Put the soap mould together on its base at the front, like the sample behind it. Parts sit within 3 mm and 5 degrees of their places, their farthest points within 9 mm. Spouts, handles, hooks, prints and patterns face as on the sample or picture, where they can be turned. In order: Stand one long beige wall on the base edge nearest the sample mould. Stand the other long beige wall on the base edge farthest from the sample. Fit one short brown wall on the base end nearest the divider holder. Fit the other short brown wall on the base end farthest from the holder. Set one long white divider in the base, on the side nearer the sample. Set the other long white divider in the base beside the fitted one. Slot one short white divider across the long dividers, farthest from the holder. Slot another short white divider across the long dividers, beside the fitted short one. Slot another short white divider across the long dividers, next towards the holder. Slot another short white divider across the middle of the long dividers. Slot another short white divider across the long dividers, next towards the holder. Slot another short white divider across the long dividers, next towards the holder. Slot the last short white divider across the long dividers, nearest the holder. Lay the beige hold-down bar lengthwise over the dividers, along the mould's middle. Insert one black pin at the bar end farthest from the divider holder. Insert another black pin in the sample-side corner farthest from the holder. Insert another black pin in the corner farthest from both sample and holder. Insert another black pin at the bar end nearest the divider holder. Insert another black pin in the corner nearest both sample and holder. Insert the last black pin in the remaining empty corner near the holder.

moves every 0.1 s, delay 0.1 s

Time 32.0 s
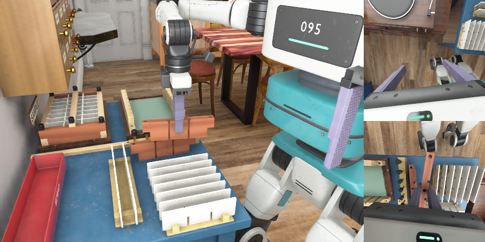C528 R498600427500600499512499401020e490529501 L563562315500600500451500587128e627519284

R492496519500536499500
R493499519500537499500
R492500519501538500500
R492500519501537501500
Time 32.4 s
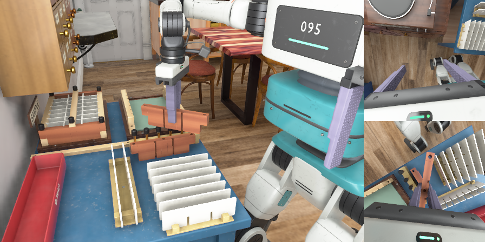C528 R495599435500600500459500409020e495528510 L563562315500600500451500587128e627519284

R492500519500537500500e515499517
R493500519500537500500e515499517
R493500519500537500500e515501516
R492500520501537500500
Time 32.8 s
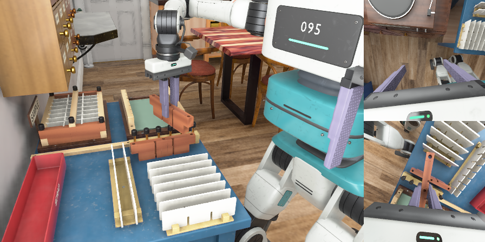C528 R491599443500600500417500445020e501529517 L563562315500600500451500587128e627519284

R492500520501537500500
R493500519500537500500
R493499518500537501500
R492499519500537500500
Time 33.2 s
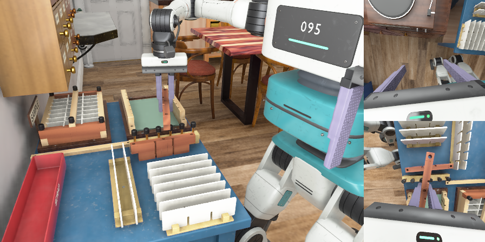C528 R488599452500600500400500498020e508530523 L563562315500600500451500587128e627519284

R492500519500537500500
R493500519500537500500
R493499519501537500500
R492500519501537500500
